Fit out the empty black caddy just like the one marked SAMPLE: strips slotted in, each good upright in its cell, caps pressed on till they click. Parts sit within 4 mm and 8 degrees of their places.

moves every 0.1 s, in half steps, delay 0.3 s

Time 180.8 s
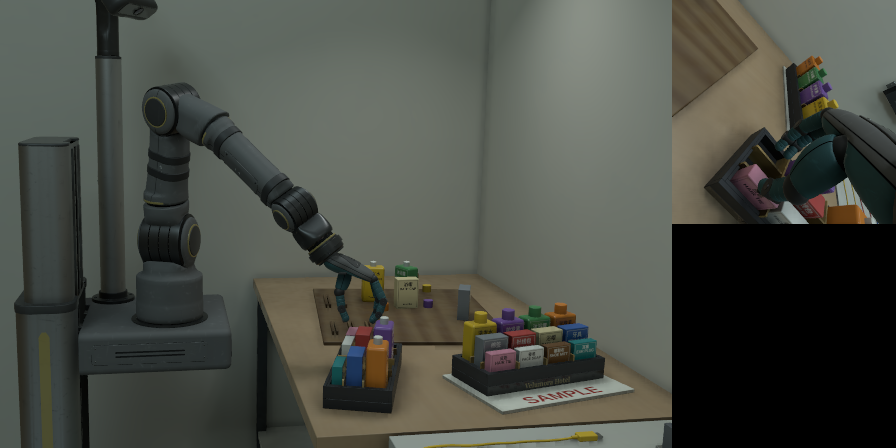C508 R516590597504600491599495490035t512516604i517563606m503563606e428504631

R587490599508504501500e548512485
R585492601508506501500e554516480
R585494601508506501500e559522477
R584496603508506499500e564526481
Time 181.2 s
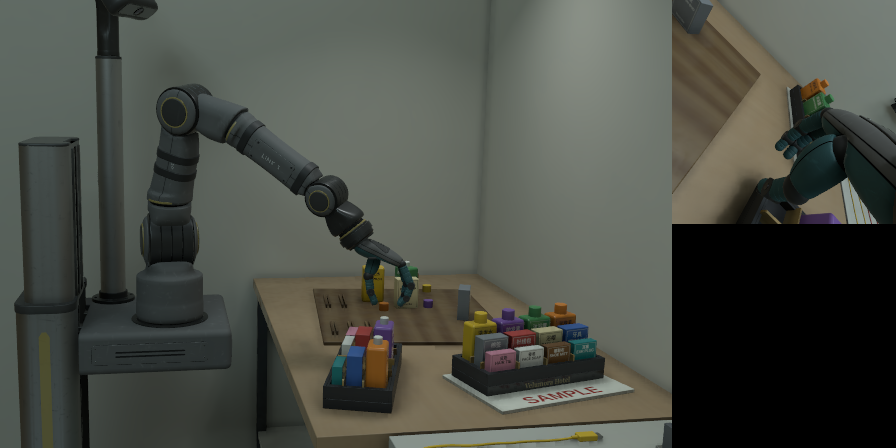C508 R530586612504600495599495487035t512516604i517563606m503563606e435506631

R584496603508504499500e570534480
R582498603506504499500e576540481
R579500602506504499500e580550482
R580502604508504499500e585558486
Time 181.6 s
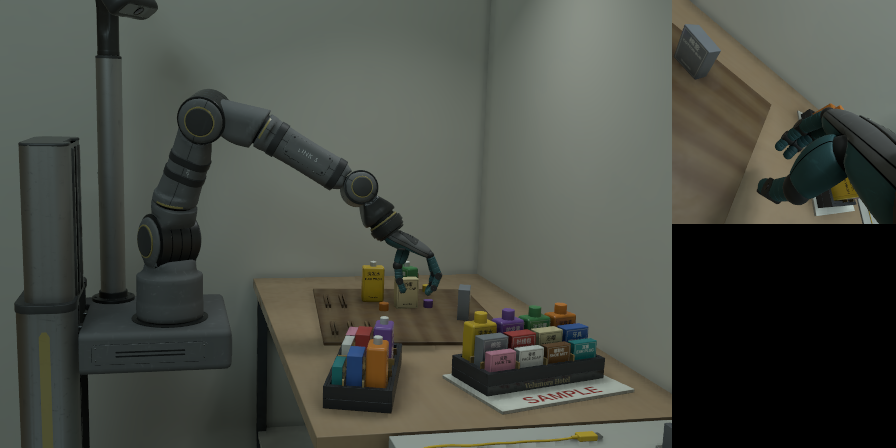C508 R542586627503600499599497485035t512516604i517563606m503563606e443508628

R577504602508504499500e588568493
R573506597508504499500e585572502
R563508588506504499500e577572513
R553514573506504499500e563564519
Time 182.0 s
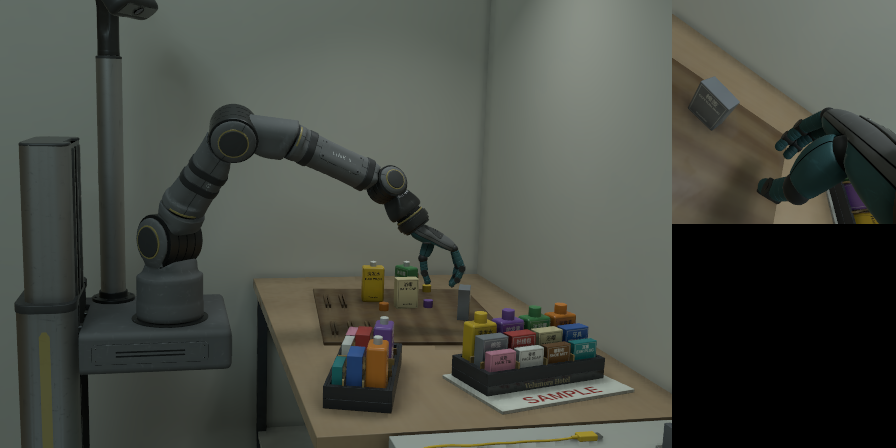C508 R558586648503600504598498482035t512516604i517563606m503563606e460519625

R541516557e548550523
R525514535
R512506516502500498500
hold
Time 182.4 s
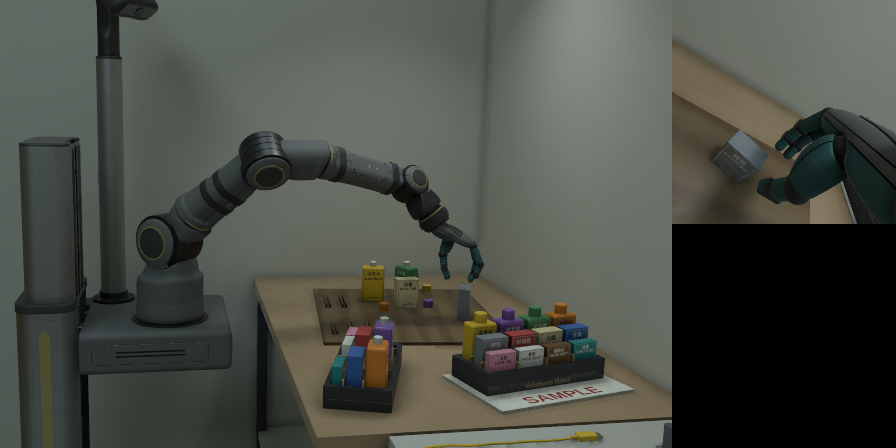C508 R568587662503600507598499479035t512516604i517563606m503563606e472531628

hold
hold
hold
hold
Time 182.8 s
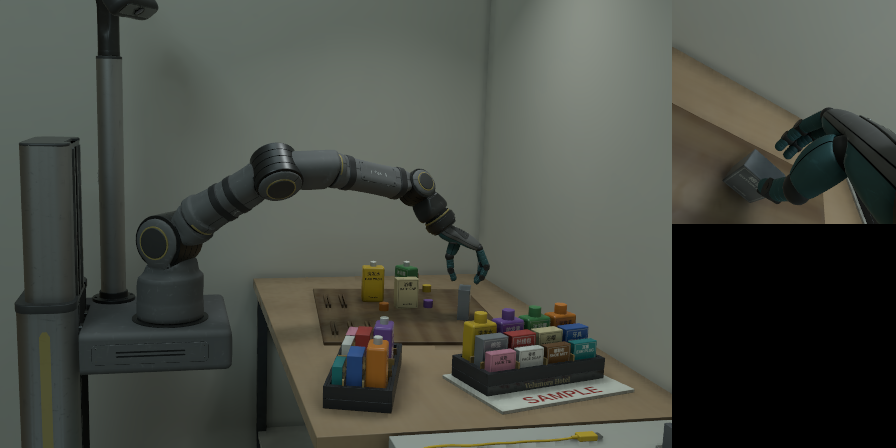C508 R571589666503600508598499479035t512516604i517563606m503563606e474533629

R500498498
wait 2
R500508498
R500516498
R500524498
R500524500e507512493
R498524500e508516489
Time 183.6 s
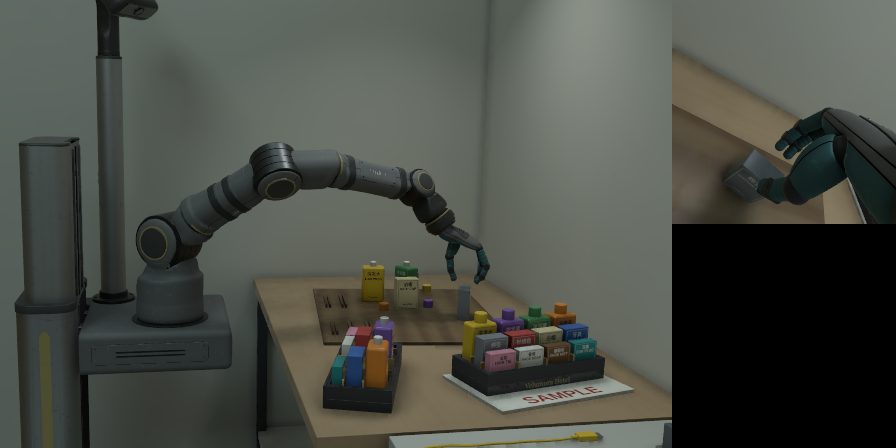C508 R571590666503600508598498479035t512516604i517563606m503563606e474533629

R500522498
R500516498
hold
hold
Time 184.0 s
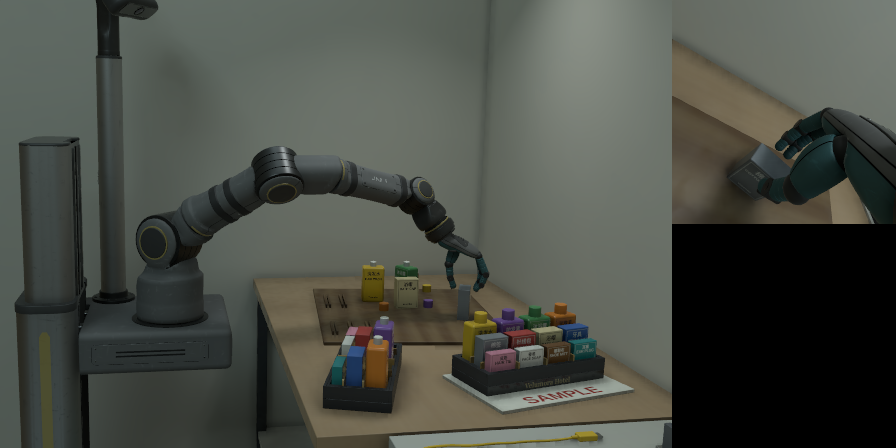C508 R571594665503600508598498479035t512516604i517563606m503563606e475535627

hold
Rt500503500i500496500m500496500
Rt500505500i500494500m500494500
Rt500505500i500494500m500494500
Rt500505500i500494500m500494500
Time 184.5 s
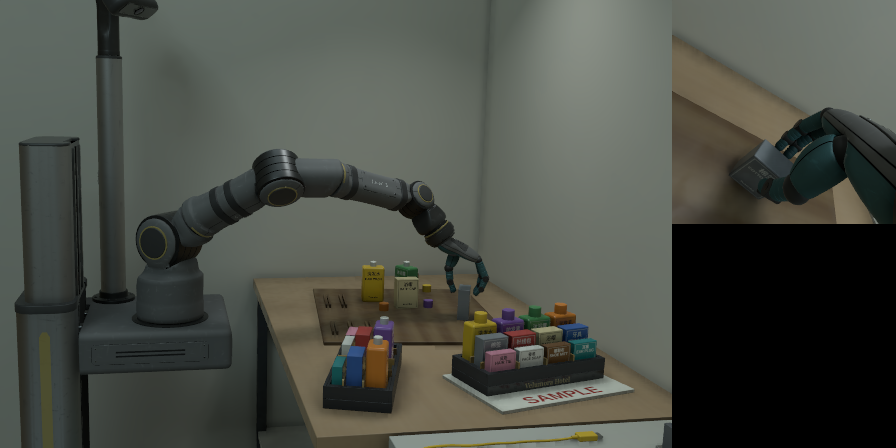C508 R571595665503600508598498479033t512516604i517562606m503562606e475535627

Rt500504500i500494500m500494500
Rt500502500i500494500m500494500
Ri500498499m500499499
Rt501508498i500496498m501499498
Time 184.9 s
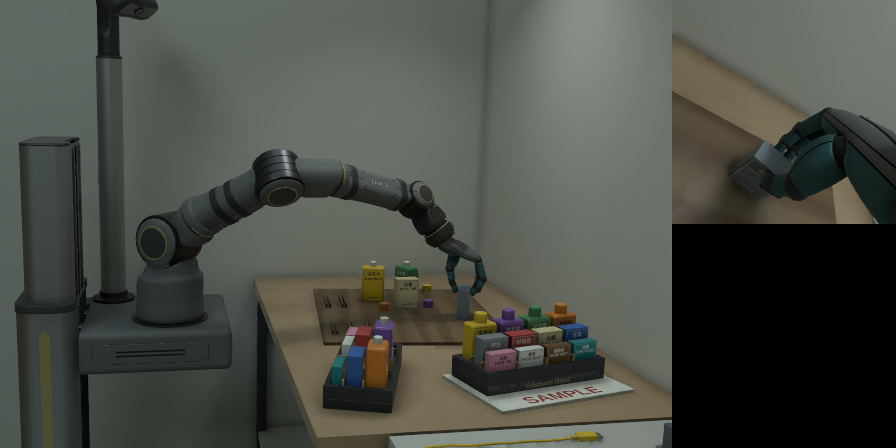C508 R571595665503600508598498479022t513521605i517556606m503556606e475535627

R500498500t501511497i500496498m501499498
R498484498t501510498m500498499
R495468493i500494498m500496499
R484454476
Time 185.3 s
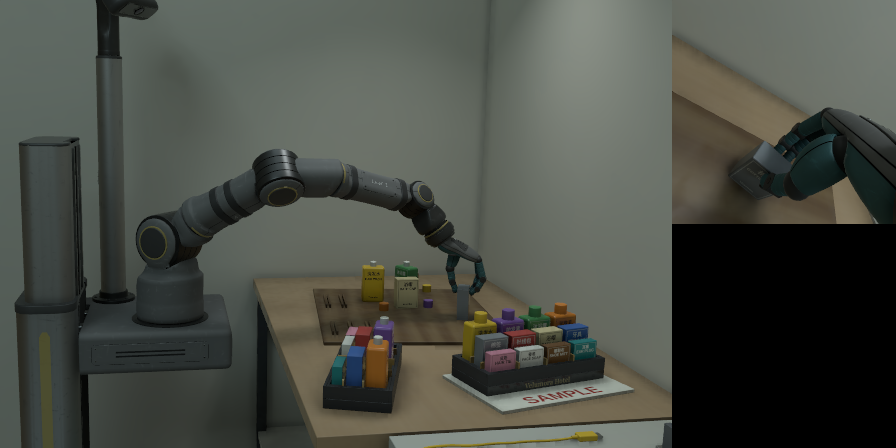C508 R571595665503600508598498479020t513522604i518554605m504555605e475535627

R469450456
R452454430
R439460412500498500500
R429468399
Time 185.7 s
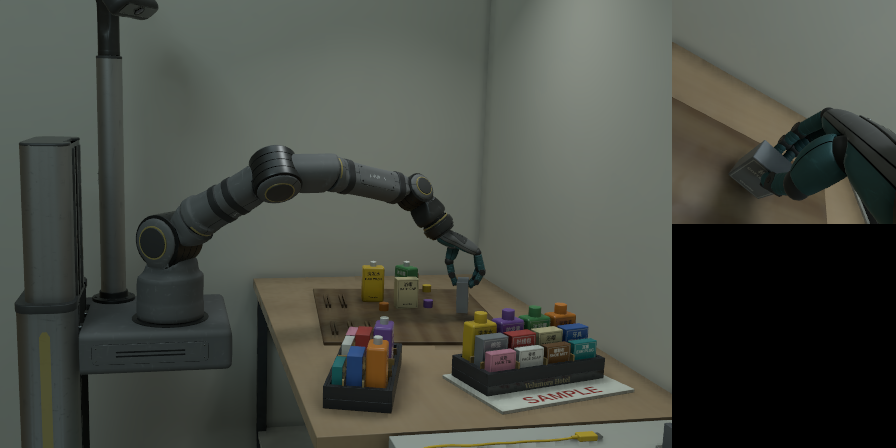C508 R569589662504600508598498479020t513522605i518554605m504554605e472532624

R424474392500496502500
R421480388
R421484386
R419488386500498502500
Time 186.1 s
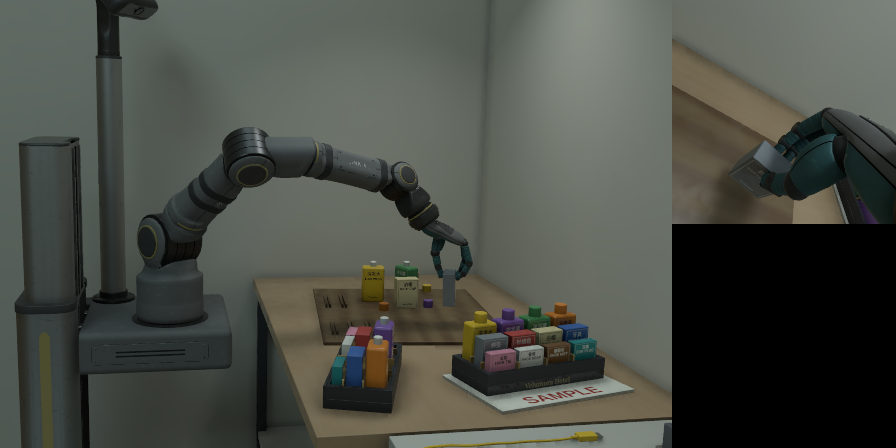C508 R559583649504600508598498480020t513521605i518554605m504554605e462525617

R419490386
R421494386500498500500
R421496386500498500500e404516451
R421498388e406526451
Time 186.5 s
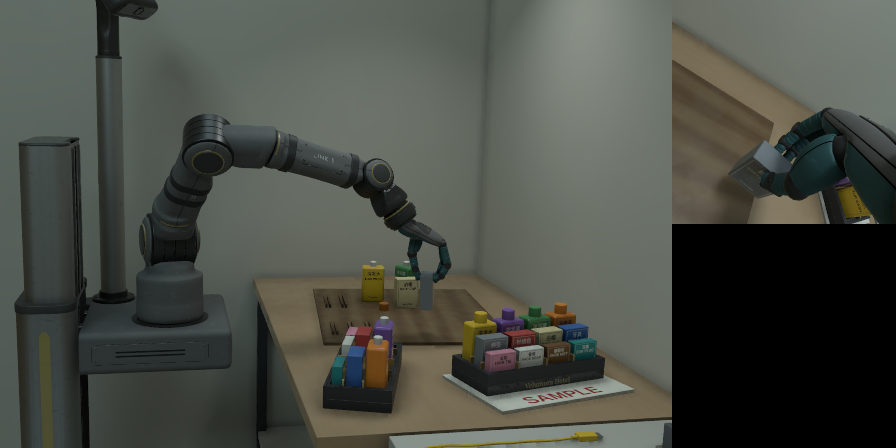C508 R543580627503600508598498482020t513521605i518554605m504554605e441519606

R421500388500498502500
R426504393
R433508402500496500500
R444514419
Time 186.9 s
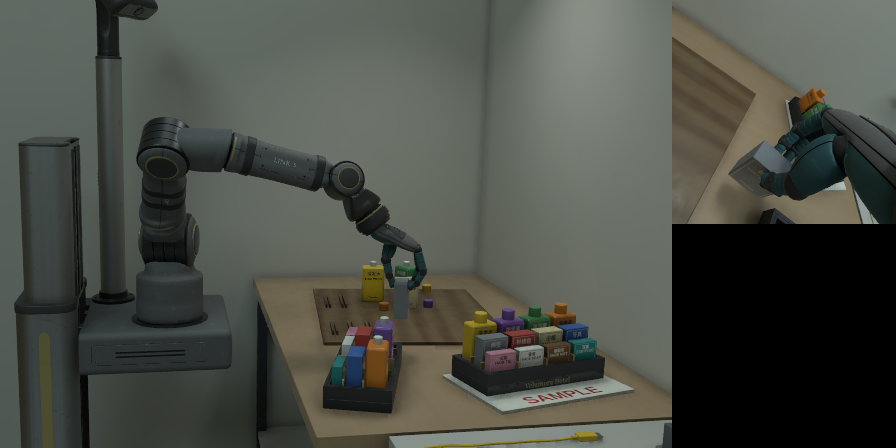C508 R530580608504600508598498483020t513521605i518554605m504554605e425522598

R457516438
R472514462
R487508482
R497502494498500502500
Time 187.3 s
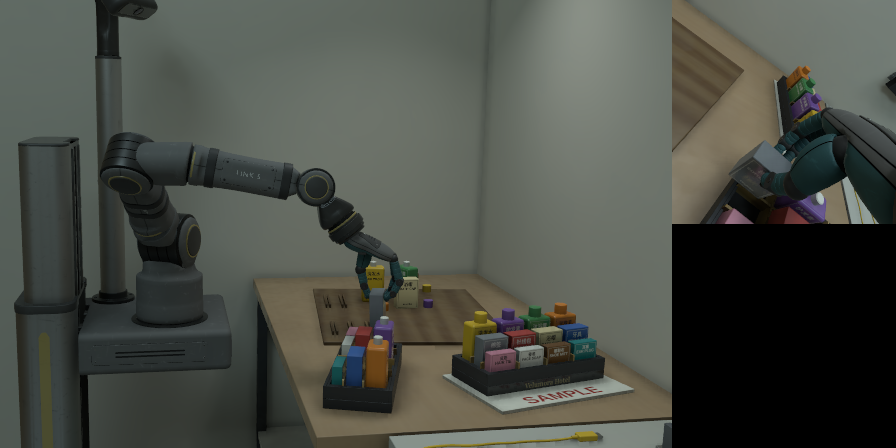C508 R519582593504600509599498485020t513521605i518554605m504554605e413528593

R502500500
hold
hold
R500504498499500504500
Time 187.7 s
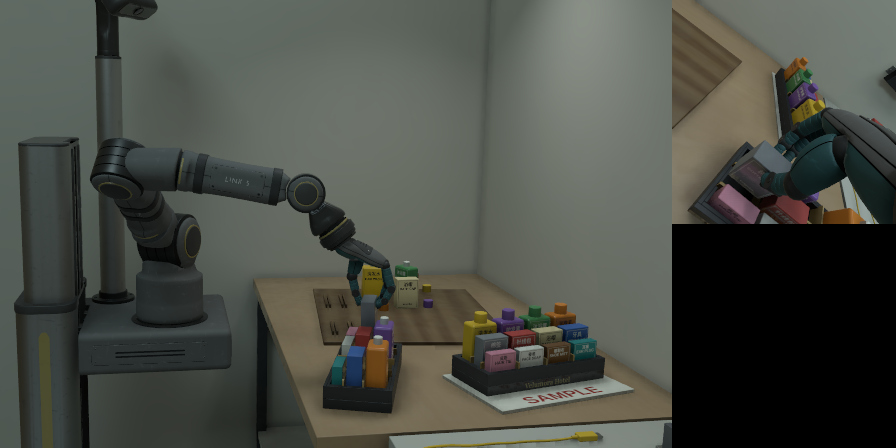C508 R517583590503600508599498485020t513521605i518554605m504554605e412529592

R497506494499500508500
R497510494
R499512496
R500516498
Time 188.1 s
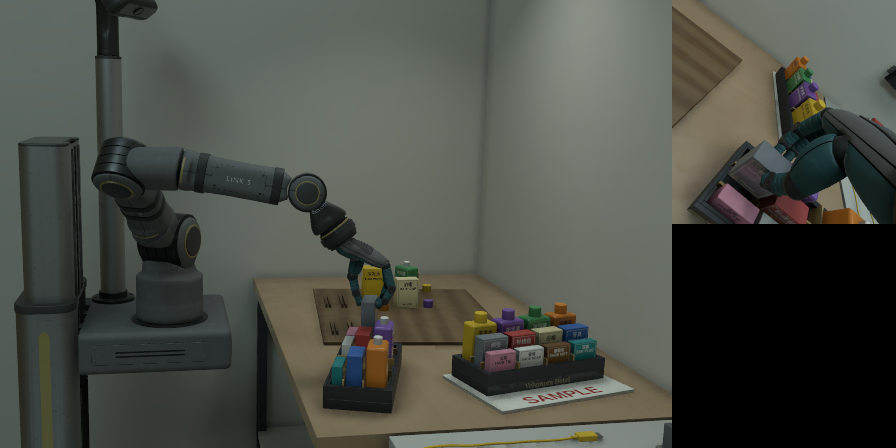C508 R517583590502600508599499485020t513521605i518554605m504554605e412529592

R502520500
R502522500
R502520500
R500514500
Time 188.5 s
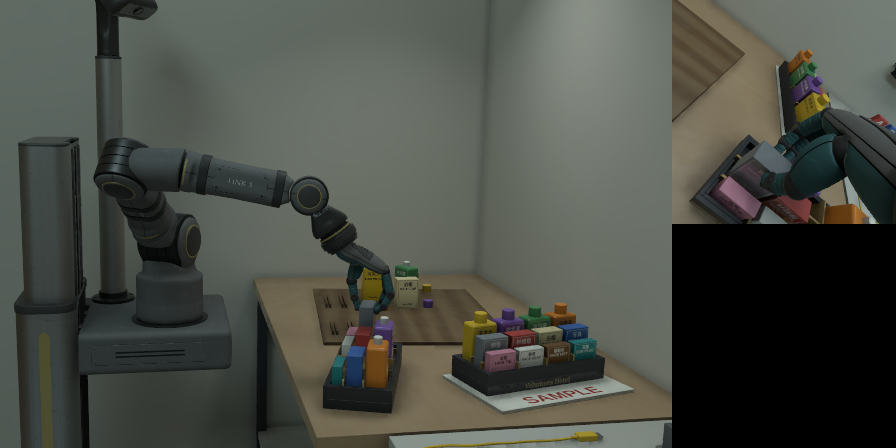C508 R517586589499600508599502485020t513521605i518554605m504554605e413529592

hold
hold
hold
hold
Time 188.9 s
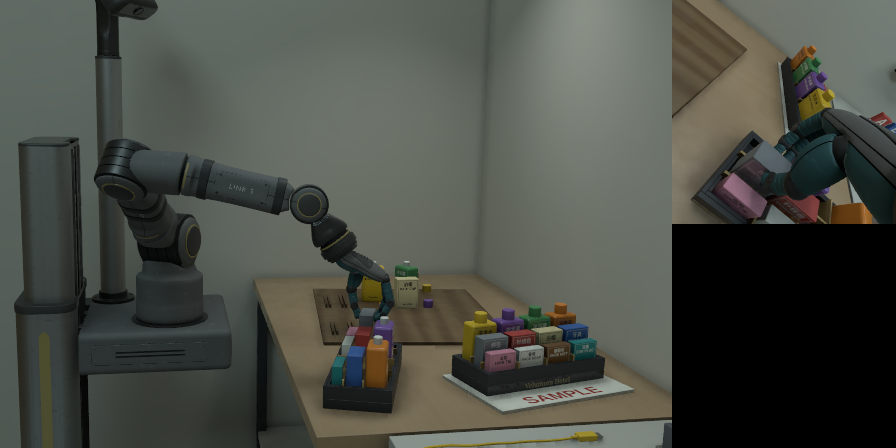C508 R517589589499600508599502485020t513521605i518554605m504554605e414530592

Rt502510497i499495499m500497499
R502500502
hold
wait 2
R502508500
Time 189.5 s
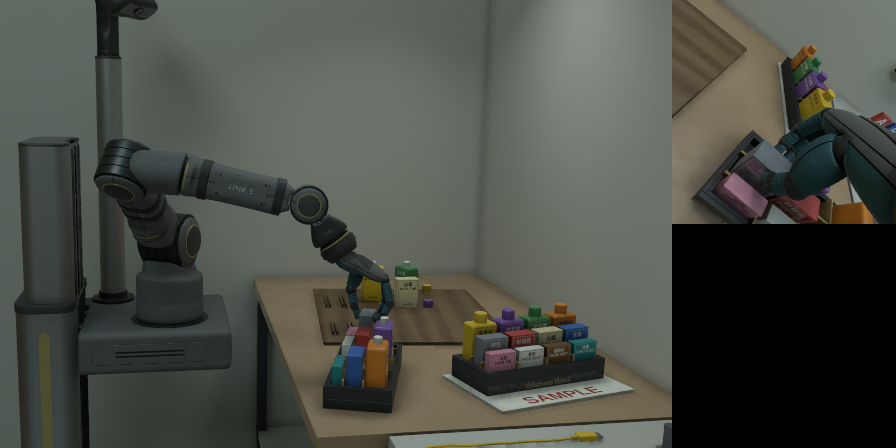C508 R517589589499600508599502485019t514522604i517554605m503554605e414530592

R502516502
R502524502
R502524502t500509498e503508493
hold
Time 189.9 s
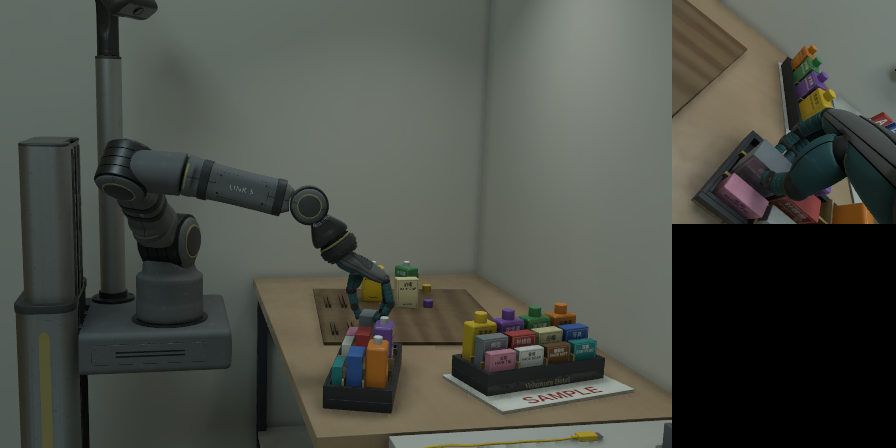C508 R517590589499600508599502485019t514522604i517554605m503554605e414530592

R500508502
hold
hold
hold
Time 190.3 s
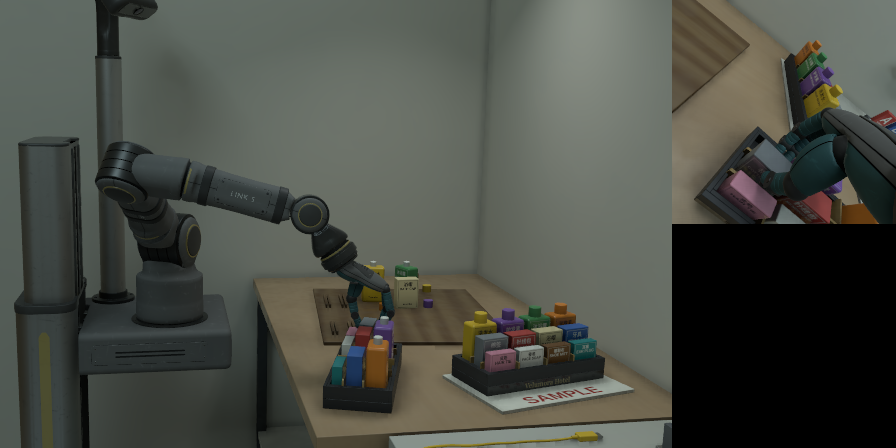C508 R517593589499600508599502485020t514522604i517554605m503554605e414531591

Rt500507499i500495499m500498500
Rt500502500i500498500m500499500
Rt500499500i500501500m500501500
Ri500502500
Rt500499500i500502500m500502500
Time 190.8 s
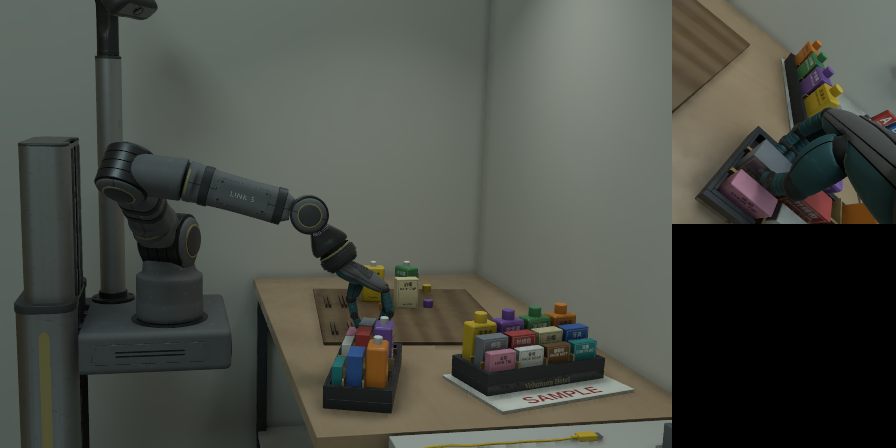C508 R517593589500600507599502485020t513522604i517554605m503554606e414531591

Rt500498500i500503500m500503500
Rt500494500i500507500m500507500
Rt500491500i500510500m500510500
Rt500494500
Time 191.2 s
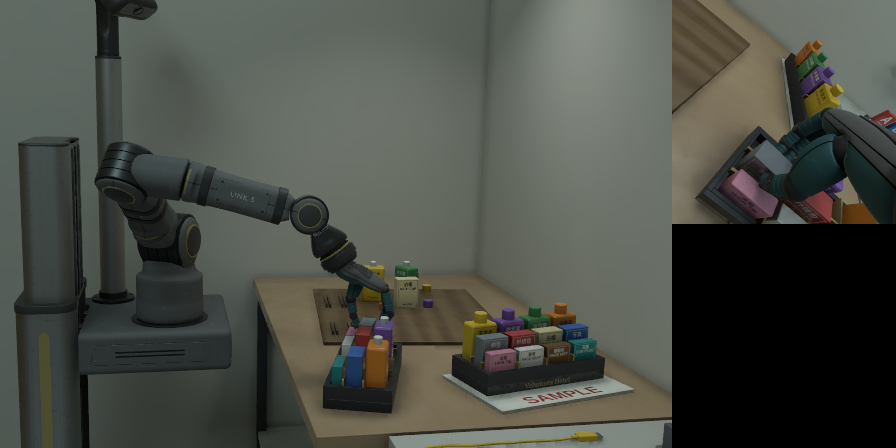C508 R517593590499600508599502485024t513520604i517556606m503556606e414531591

hold
hold
hold
R502498500
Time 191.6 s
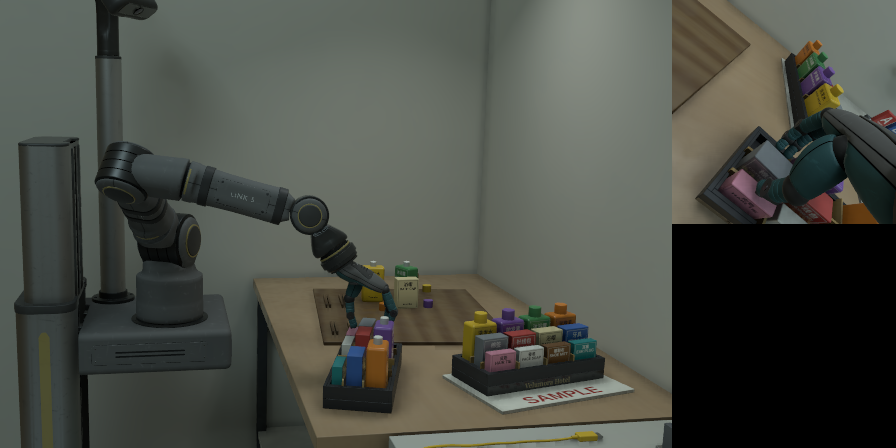C508 R517593590499600508599502485040t513513605i517565606m503565606e414531591

R502486500
R502470500
R502452500
R500436500
R500420500
R500412502
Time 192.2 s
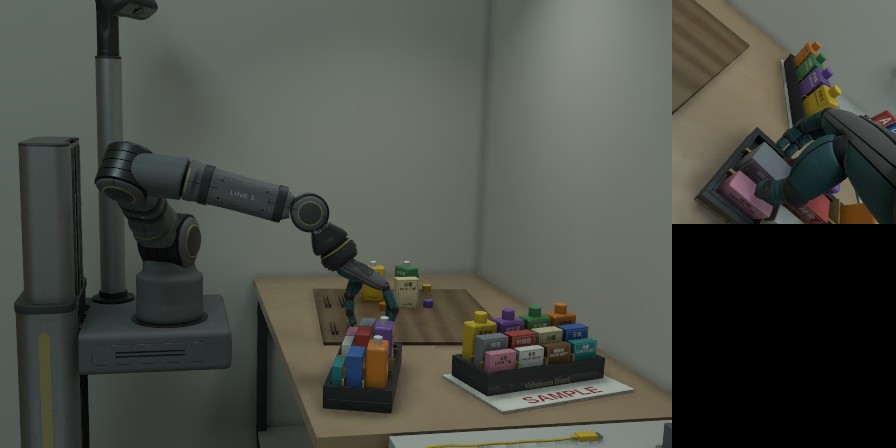C508 R517591589499600508599502485042t513512604i517567606m503566606e414530591

R502424502
R502448502
hold
R502492500
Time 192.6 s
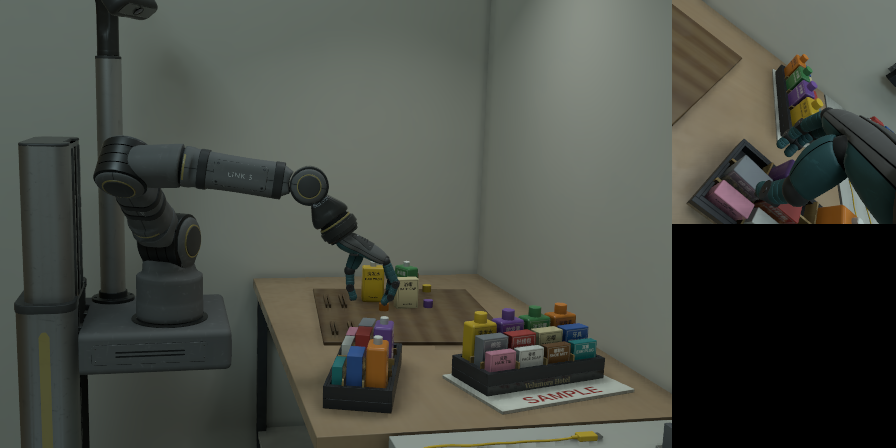C508 R517579589499600507599502485042t513512604i517567606m503566606e413528593

R502498500
hold
hold
R502498500e499504496
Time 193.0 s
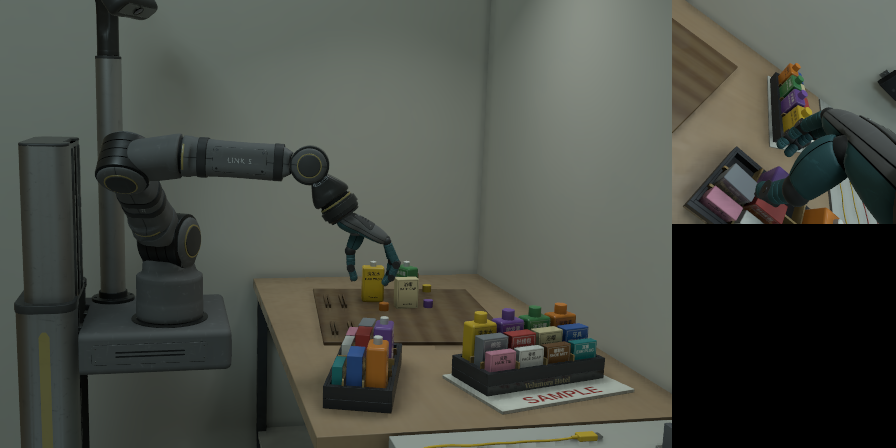C508 R517572589499600508599502485042t513512604i517567606m503566606e413527594

R502486502500504500500e498498500
R503462504500512498500e497486510
R503432510499522496500e498470529
R505402521499532494500e498454545
R509376537499540490500e501442561
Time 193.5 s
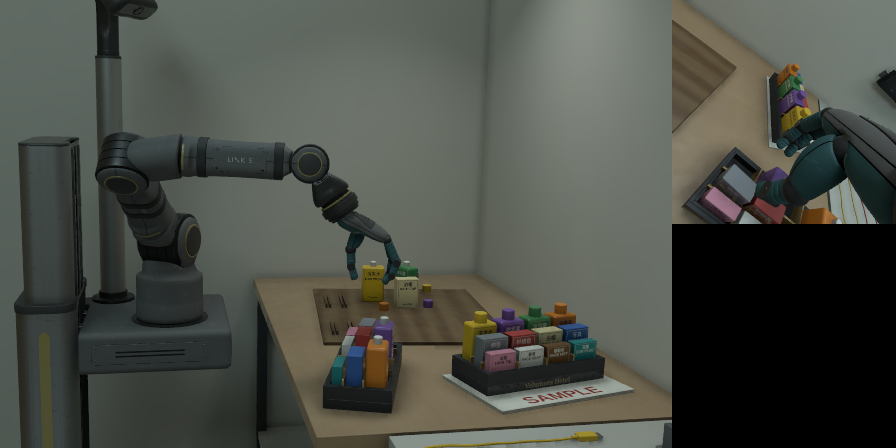C508 R517570590500600508598501483042t513512604i517567606m503566606e413527594

R511358561498548488500e505434576
R515352589500552486500e511430593
R518356623502554484500e520430608
R524374656503556481500
